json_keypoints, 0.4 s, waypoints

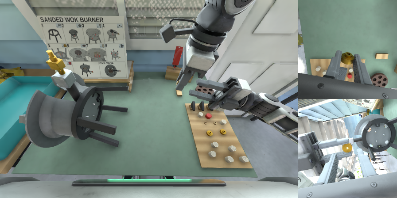R 341 -155 264, 22 97 13, 4 13 -99, 40. L 352 -101 276, 3 14 -99, 98 -22 0, 25. Base. Head 0 52. Camera 115 0 496, 62 0 -79, 0 -100 0
{"right": {"points": [314.2, -270.9, 248.4, 339.6, -158.8, 294.1, 341.8, -151.1, 234.7]}, "left": {"points": [348.9, -118.1, 395.1, 374.3, -106.2, 276.2, 330.4, -96.4, 276.3]}, "base": [0.0, 0.0, 0.000], "head": [0.000, 0.908]}

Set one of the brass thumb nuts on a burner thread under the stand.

{"right": {"points": [324.5, -220.8, 252.6, 349.7, -109.6, 300.4, 351.9, -100.8, 241.2]}, "left": {"points": [349.1, -118.1, 394.9, 362.3, -103.5, 276.1, 342.8, -99.1, 276.2]}, "head": [0.002, 0.906]}
